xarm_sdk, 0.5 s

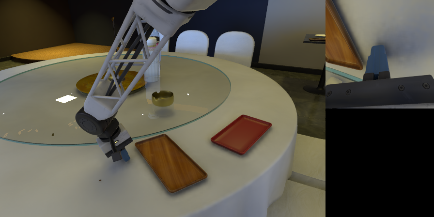R 769 477 20, 10 -34 -93, -26 90 -36, 0. Camera 143 469 490, 88 -18 -44, -21 -98 -3
arm.set_servo_cartesian([769.2, 476.6, 20.0, -159.1, -0.1, -163.8])
arm.set_gripper_position(0)

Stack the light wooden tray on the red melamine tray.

arm.set_servo_cartesian([760.5, 479.8, 46.3, -159.1, -0.1, -163.7])
arm.set_gripper_position(199)
